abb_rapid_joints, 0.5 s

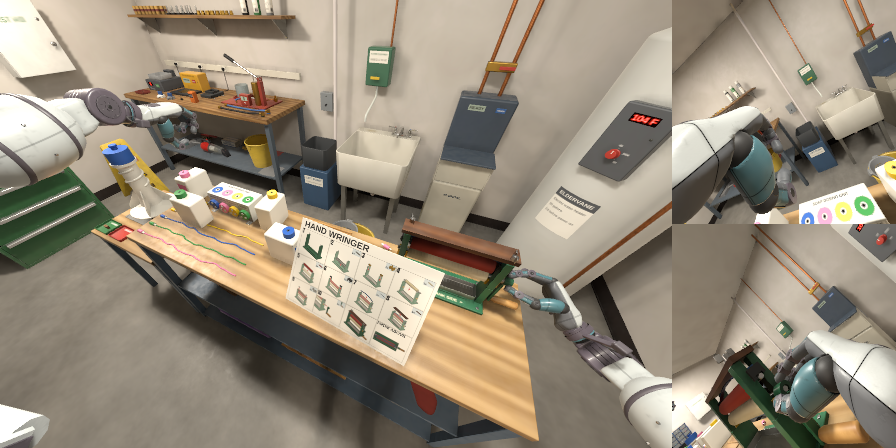R joints 7 58 -17 80 6 49 121, 591 -455 128, 29 96 -6, 92 -26 29, 19, tips 21 37 153, 35 75 154, 8 77 155. L joints 89 75 -73 78 92 -32 -7, 818 634 405, 42 -5 -91, -90 10 -42, 16, tips 24 -33 133, 25 -84 135, 8 -54 93. Torso joints 545. Base. Camera 141 13 728, 71 12 -69, 16 -99 0
T_ROB_R: MoveAbsJ [7.1,57.9,-17.1,79.9,5.7,48.8,121.4], vmax, fine, tool0;
T_ROB_R: g_MoveTo 18.5;
T_ROB_R: Set_thumb [21.3,37.3,152.8];
T_ROB_R: Set_index [34.6,75.2,154.1];
T_ROB_R: Set_middle [7.8,77.3,154.5];
T_ROB_L: MoveAbsJ [89.2,74.7,-72.6,78.3,91.5,-32.3,-6.7], vmax, fine, tool0;
T_ROB_L: g_MoveTo 15.7;
T_ROB_L: Set_thumb [24.3,-33.1,133.4];
T_ROB_L: Set_index [25.5,-83.9,135.1];
T_ROB_L: Set_middle [8.5,-54.3,93.0];
Set_torso [544.5];
Set_base [0.0,0.0,0.0];

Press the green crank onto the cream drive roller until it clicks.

T_ROB_R: MoveAbsJ [7.1,57.9,-17.1,80.0,5.7,48.8,121.4], vmax, fine, tool0;
T_ROB_R: g_MoveTo 42.1;
T_ROB_R: Set_thumb [21.2,26.3,152.9];
T_ROB_R: Set_index [33.9,90.1,154.4];
T_ROB_R: Set_middle [8.8,90.2,154.6];
T_ROB_L: g_MoveTo 16.1;
T_ROB_L: Set_thumb [24.5,-32.1,133.3];
T_ROB_L: Set_index [25.4,-84.0,135.0];
T_ROB_L: Set_middle [8.5,-54.5,92.7];
Set_base [0.0,0.1,0.0];
